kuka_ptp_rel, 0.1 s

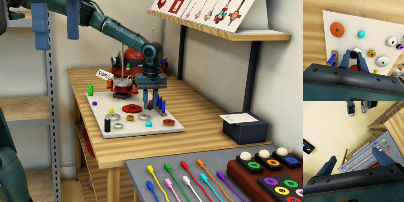R joints 116 46 -93 114 -67 97 -111, 381 -169 1176, 0 0 -100, 0 100 0, 110. L joints 46 68 -68 81 77 -68 126, 425 476 835, 0 1 -100, -91 -41 0, 21. Torso joints 469. Base. Camera 659 -739 1273, -18 93 -32, 98 20 4

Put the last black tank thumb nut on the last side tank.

L: PTP_REL {A1 -1.70, A2 3.56, A3 0.09, A4 2.69, A5 1.22, A6 1.61, A7 -0.54}
L: GRIP(13.6)
